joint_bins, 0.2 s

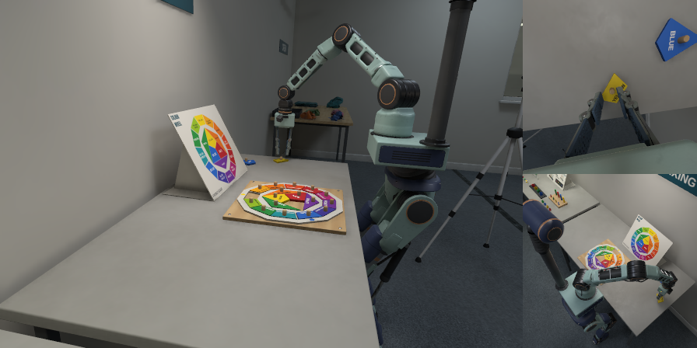R joints 52 51 24 92 -27 43 -112, 472 -316 59, 0 0 -100, 99 10 0, 32. Torso joints 376. Base. Camera 259 1293 427, 18 -94 -29, -98 -20 4

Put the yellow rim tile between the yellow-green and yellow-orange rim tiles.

126 134 127 124 126 126 128 60 128 128 128 128
